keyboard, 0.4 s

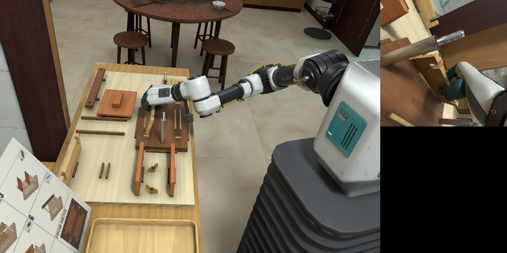R -70 691 937, -26 83 50, -96 -21 -17, 8, tips 15 35 125, 21 58 125, 4 57 126, -13 55 122, -28 53 109. Base. Camera 777, 7 63 77, 99 -10 0

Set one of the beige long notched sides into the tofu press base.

> a11 f2 w4 l12 x8
